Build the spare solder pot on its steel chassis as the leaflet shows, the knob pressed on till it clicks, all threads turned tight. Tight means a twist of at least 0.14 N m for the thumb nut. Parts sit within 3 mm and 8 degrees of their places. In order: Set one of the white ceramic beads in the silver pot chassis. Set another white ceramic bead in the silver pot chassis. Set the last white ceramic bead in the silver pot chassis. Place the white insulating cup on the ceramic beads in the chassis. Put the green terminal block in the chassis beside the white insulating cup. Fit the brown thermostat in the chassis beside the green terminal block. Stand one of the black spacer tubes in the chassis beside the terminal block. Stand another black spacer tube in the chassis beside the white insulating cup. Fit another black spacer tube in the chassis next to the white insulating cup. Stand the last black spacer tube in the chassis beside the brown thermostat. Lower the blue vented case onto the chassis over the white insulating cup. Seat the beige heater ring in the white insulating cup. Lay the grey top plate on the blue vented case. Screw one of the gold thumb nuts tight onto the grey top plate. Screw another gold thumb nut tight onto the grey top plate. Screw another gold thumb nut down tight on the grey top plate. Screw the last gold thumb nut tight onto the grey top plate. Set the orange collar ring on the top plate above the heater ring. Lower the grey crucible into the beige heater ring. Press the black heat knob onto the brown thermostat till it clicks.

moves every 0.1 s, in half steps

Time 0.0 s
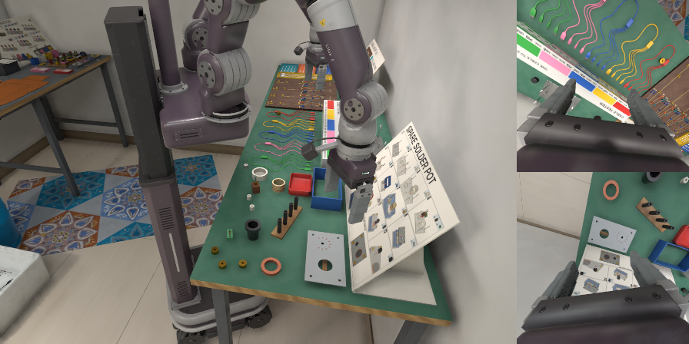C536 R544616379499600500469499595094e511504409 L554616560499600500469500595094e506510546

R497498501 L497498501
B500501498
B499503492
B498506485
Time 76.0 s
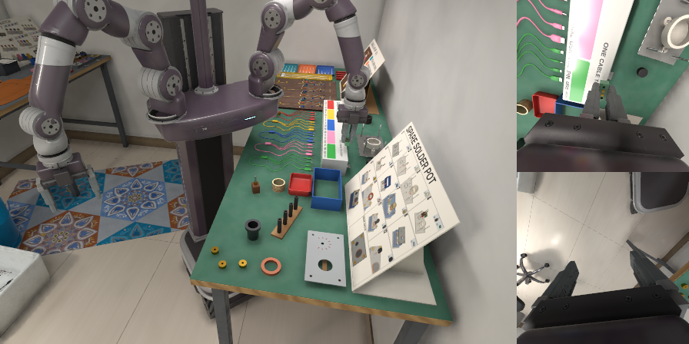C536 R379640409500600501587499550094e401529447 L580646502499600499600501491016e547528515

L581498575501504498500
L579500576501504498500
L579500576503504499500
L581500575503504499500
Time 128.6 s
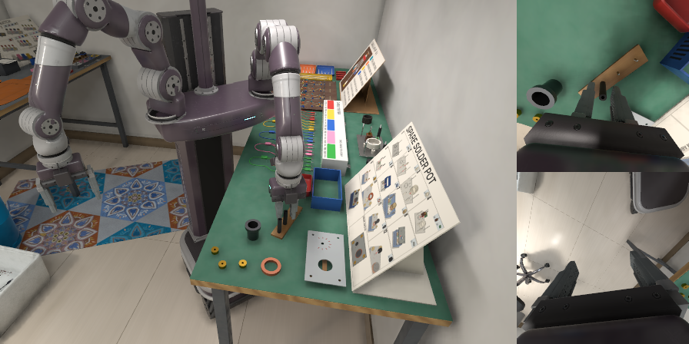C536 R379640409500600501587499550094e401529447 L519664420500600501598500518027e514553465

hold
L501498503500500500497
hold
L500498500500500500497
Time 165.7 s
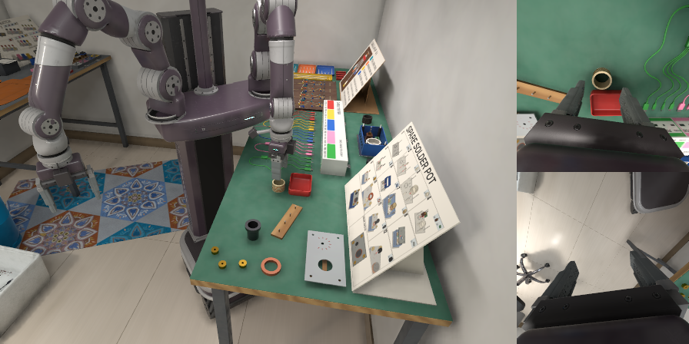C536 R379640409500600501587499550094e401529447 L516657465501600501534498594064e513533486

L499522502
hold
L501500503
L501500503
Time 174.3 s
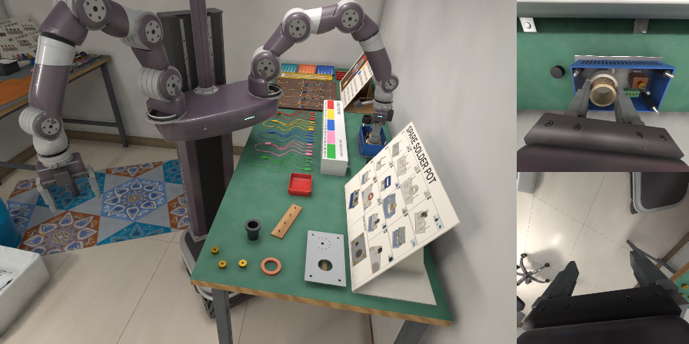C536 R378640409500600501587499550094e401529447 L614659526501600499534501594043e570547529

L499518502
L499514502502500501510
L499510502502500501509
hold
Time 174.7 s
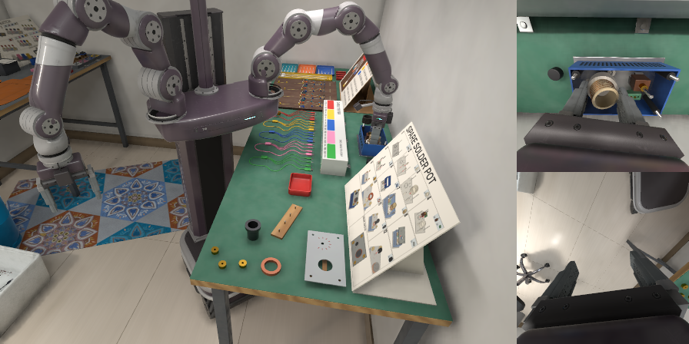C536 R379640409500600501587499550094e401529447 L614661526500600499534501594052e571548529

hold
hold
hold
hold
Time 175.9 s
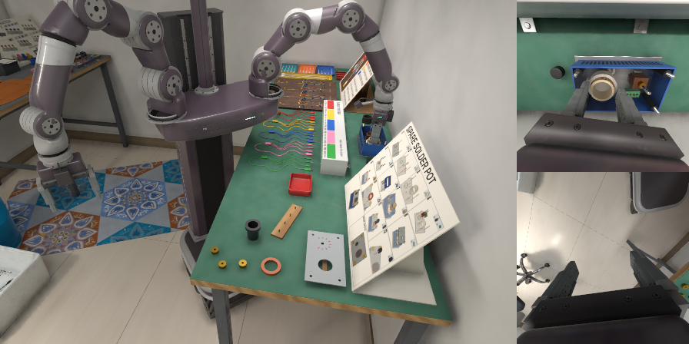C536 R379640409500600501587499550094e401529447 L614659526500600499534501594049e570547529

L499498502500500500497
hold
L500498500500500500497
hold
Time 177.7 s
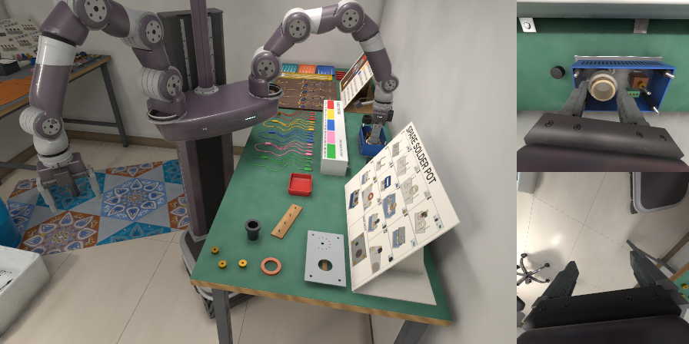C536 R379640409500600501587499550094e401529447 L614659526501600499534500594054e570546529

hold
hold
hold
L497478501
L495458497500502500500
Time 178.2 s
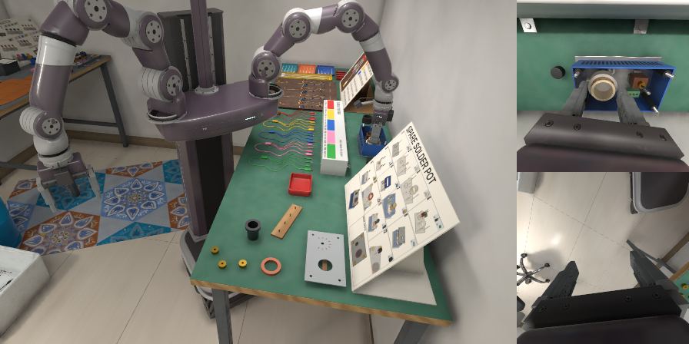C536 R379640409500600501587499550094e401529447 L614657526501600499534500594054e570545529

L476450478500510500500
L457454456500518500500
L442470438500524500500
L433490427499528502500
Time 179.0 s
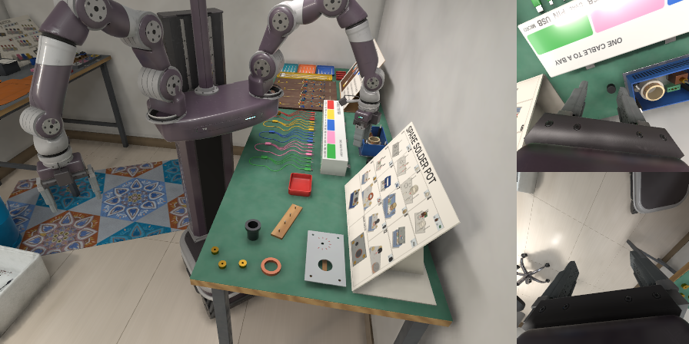C536 R379640409500600501587500550094e401529447 L590648500501600500565499576054e554532514

L426500422499530502500
L424500421499530502500
L427500421499532502500
L427500421499532502500
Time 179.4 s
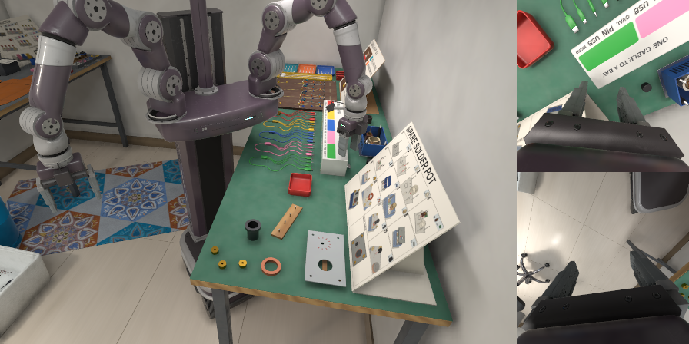C536 R379640409500600501587500550094e401529447 L574648483501600501580499560054e545531504

L424500421498532503500
L424500421498530503497
L426500422499530502500
L428500423499532502500
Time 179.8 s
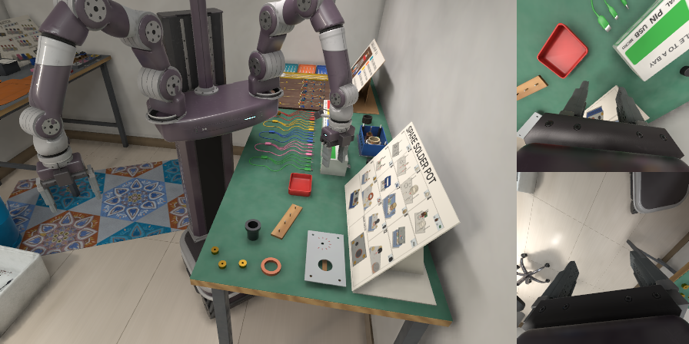C536 R379640409500600501587499550094e401529447 L559648466501600501592499540051e536531494

L427500421498532503500
L426500422498530503500
L426500422499530502500
L426500422497532501500
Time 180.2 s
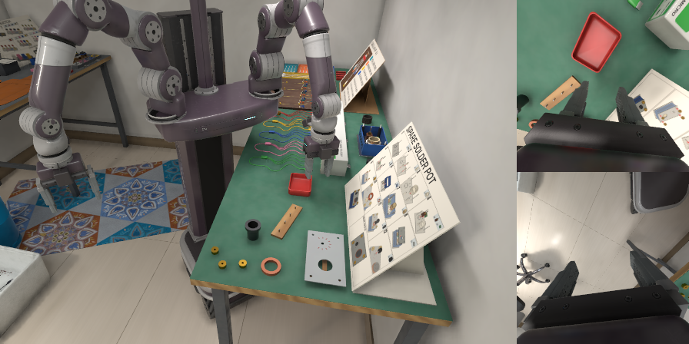C536 R379640409500600501587499550094e401529447 L543649450500600501598499518051e527533485

L426500422496532502500
L426500422498530503500
L429500422499530502500
L428500423499532502500
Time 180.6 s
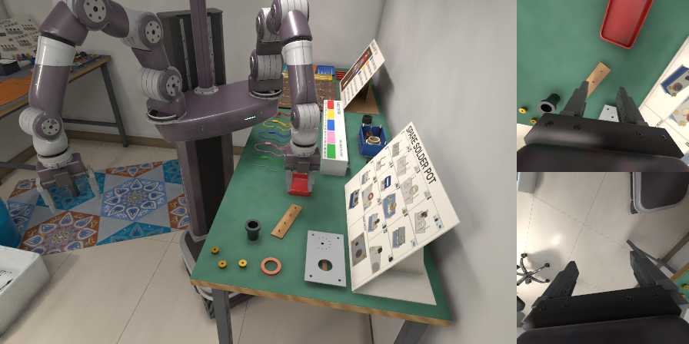C536 R379640409500600501587499550094e401529447 L527649433500600501600500495051e518538476

L426498422499532502500
L426498422499532502500
L428500423499530502500
L429504425497530501500
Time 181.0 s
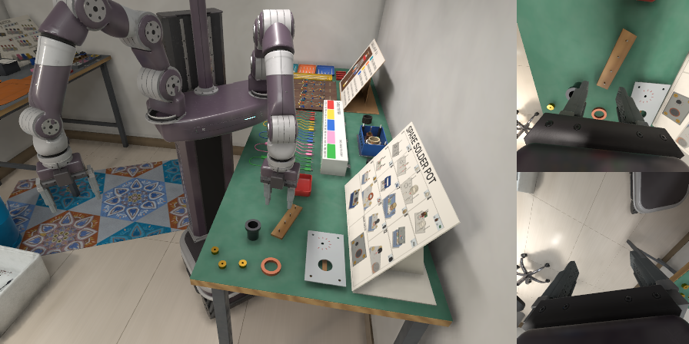C536 R379640409500600501587499550094e401529447 L511649416500600502596500471051e509546468

L437518434497528501500
L452534448499522502500
L472540470499512502500
L490536489
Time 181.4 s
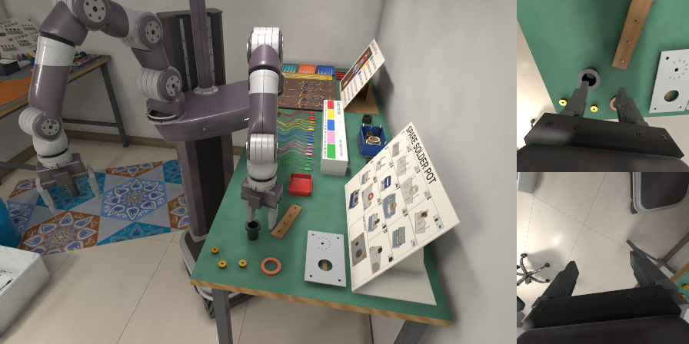C536 R379641409500600501587499550094e401529447 L501655404500600502590501457051e503557461

L498520499
L501506503497500501500
L501500503
hold
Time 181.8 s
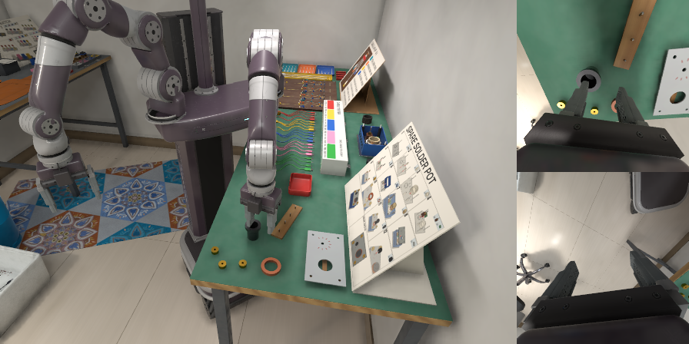C536 R379640409500600501587499550094e401529447 L500658404500600501590501457051e503559460

B501499501
B507495508
B519489522
B532482537
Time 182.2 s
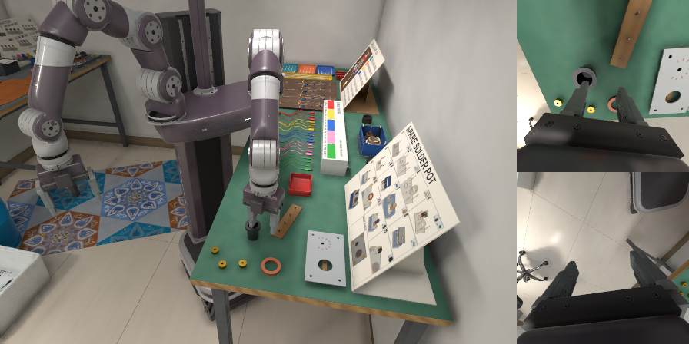C536 R382640404500600501585499553094e403529441 L503657402500600500591500459051e505559457

B542476548
B547473553
B548472554
B544475551
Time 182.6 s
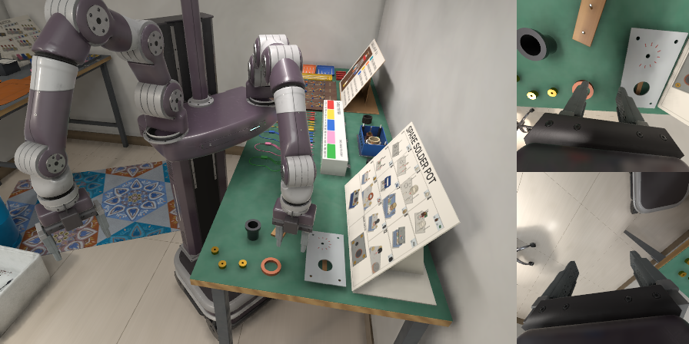C536 R402641369500600502576499565094e417529411 L522658386500600501596501474051e515559442

B536479542
B525486528
B512493513
hold
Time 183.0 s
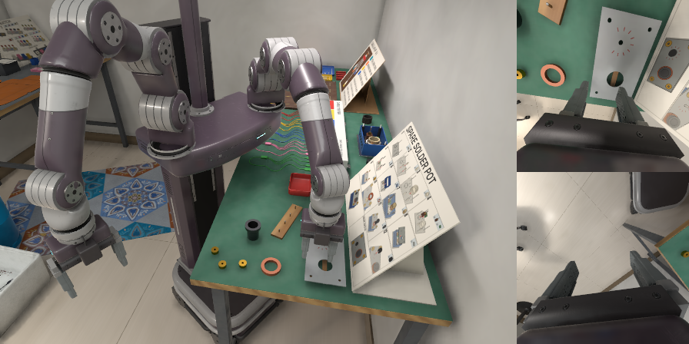C536 R416641352499600502570499572094e428528395 L535658380499600501598501483051e522559435

hold
hold
hold
hold
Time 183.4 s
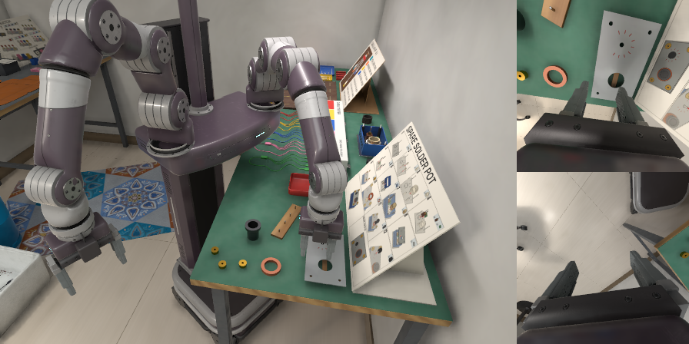C536 R416640353500600501570499572094e428529395 L534658381500600501598501483051e522559435

hold
hold
L497502512
L495508516
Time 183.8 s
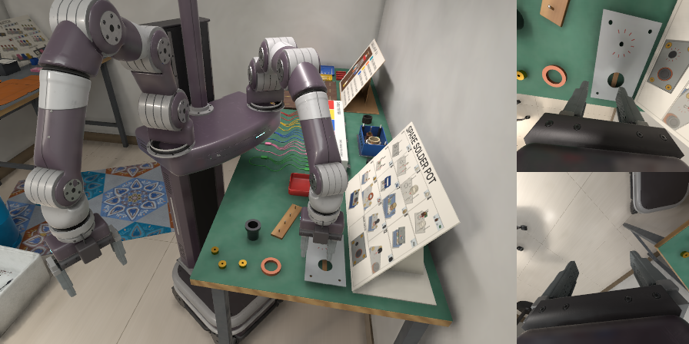C536 R416640353500600501570499572094e428529395 L534658381500600501598501483051e522559435

L498506511
L498502506
hold
hold
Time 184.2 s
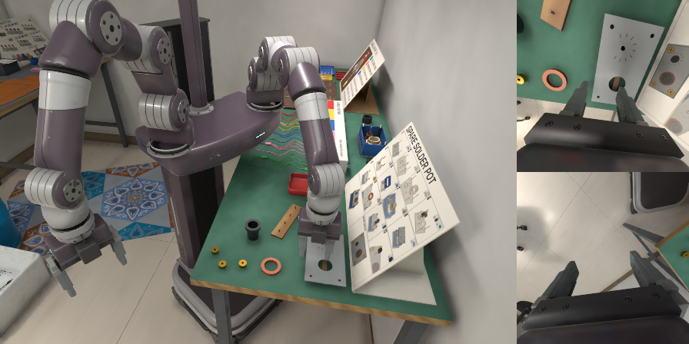C536 R416640353500600501570499572094e428529395 L534659382500600501598501483051e522559435

hold
hold
L501498503
hold
hold
L501496503
hold
L501498503
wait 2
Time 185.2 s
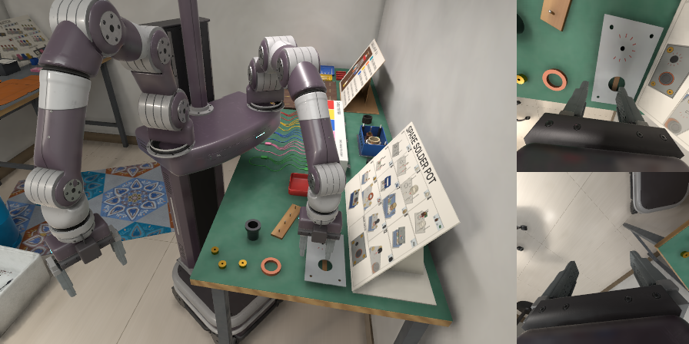C536 R416640353500600501570499572094e428529395 L534659382500600501598501483051e522559436

L501510503
L500524504
L501534503
L501538503
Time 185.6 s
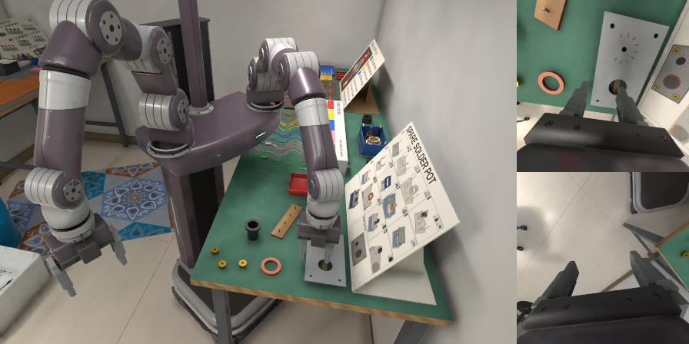C536 R416640353500600501570499572094e428529395 L534664383500600501598501483051e522562434

L501534503
L501524503
L499510502
L498502503
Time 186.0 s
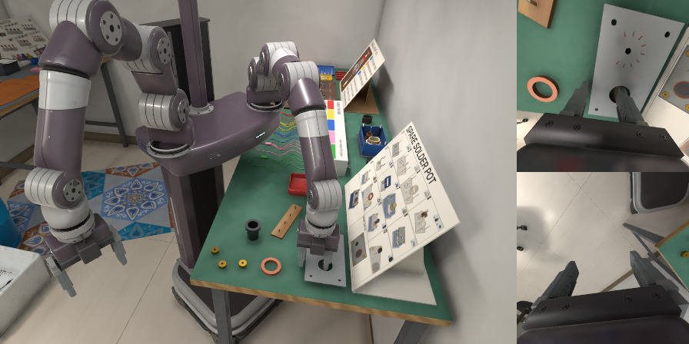C536 R416640352500600501570499572094e428529395 L534670383500600501598501483051e522566433

hold
hold
L501498503498498499460
L501498503498498499460
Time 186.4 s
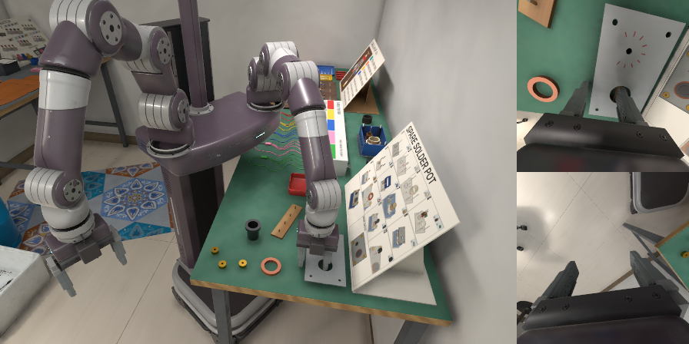C536 R416640352500600501570499572094e428529395 L534670383500600500599500483042e522566433

L501498503500500500460
L501498503500502500490
L501498503499500502490
L499498502499500502490
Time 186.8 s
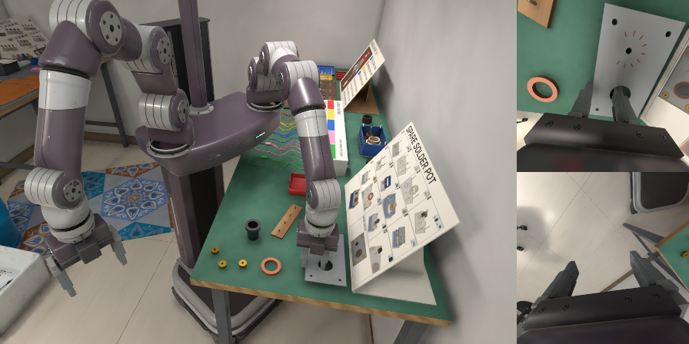C536 R416640352500600501570499572094e428529395 L534670383500600500599500483037e522566434

L499500502500500500500
hold
hold
L501500503
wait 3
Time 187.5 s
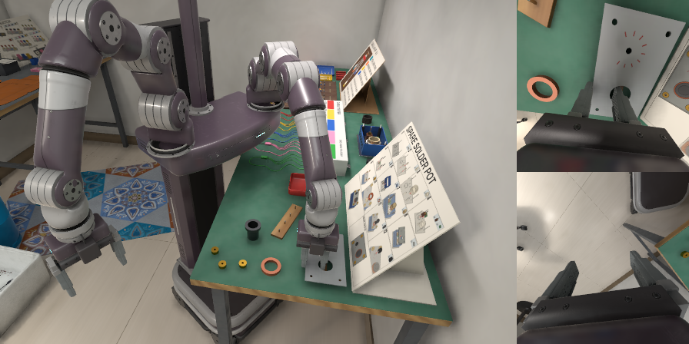C536 R416640353500600501570499572094e428529395 L534670383500600500599500483037e522566433

L501478503
L501454503
L499424502
L498404506
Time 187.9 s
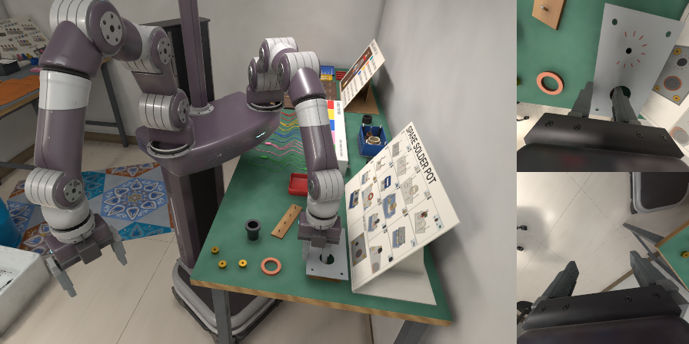C536 R416640352500600501570499572094e428529395 L534661383500600500599500483037e522559436

L504398519
L511408538
L521442568
L530474595
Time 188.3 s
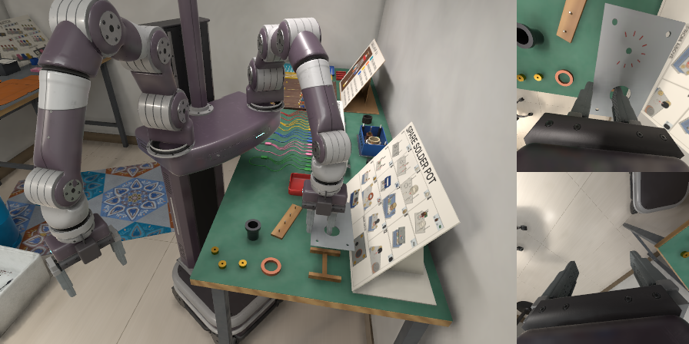C536 R416640352500600501570499572094e428529395 L536643390500600499599500483037e522543444

L532492606
L533496609
L533498609
L533496609
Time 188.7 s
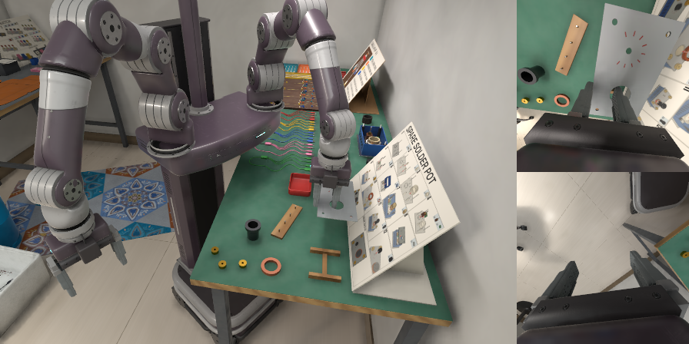C536 R416640353500600501570499572094e427529395 L544643413499600499599501483037e526533457

L533496609
L535498610
L535498610
L534498607
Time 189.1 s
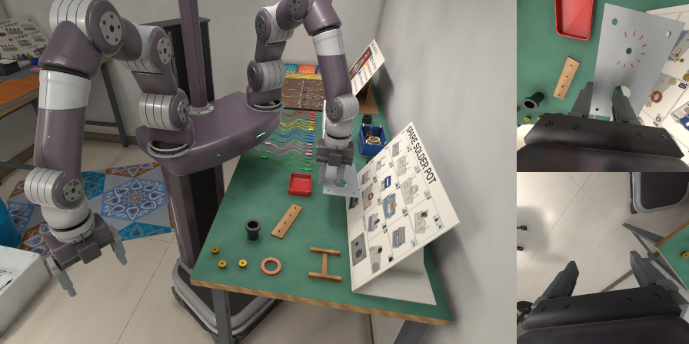C536 R416640353500600501570499572094e427529395 L551642436499600499599501483037e530527469

L533498609
L533498609
L535498610
L536498608
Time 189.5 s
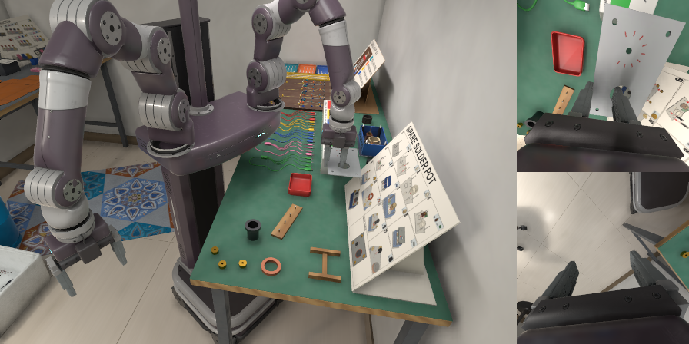C536 R416640353500600501570499572094e427529395 L558642458499600499599501483037e534523481

L539498607
L543498608
L548498604
L553498600
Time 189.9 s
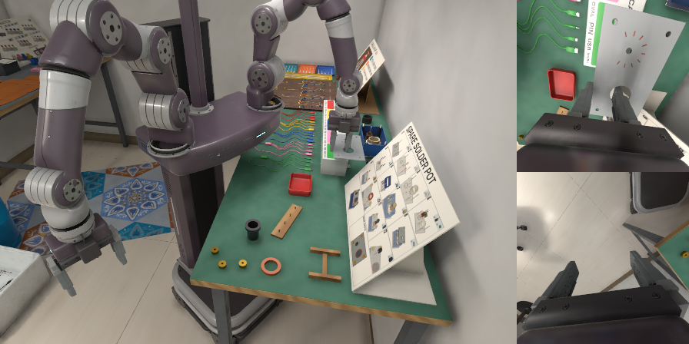C536 R416640353500600501570499572094e427529395 L567642480499600498599501483037e538522493

L561498598
L566498594
L571498590
L573498586
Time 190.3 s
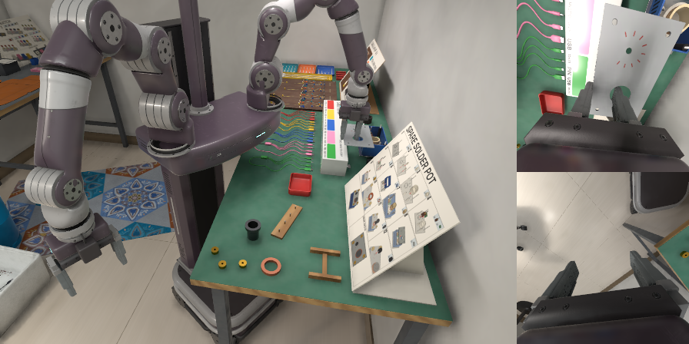C536 R416640353500600501570499572094e427529395 L581642499499600498599501483037e546525503

L576498586503500499500
L576498586
L576498586503500499500
L572502581
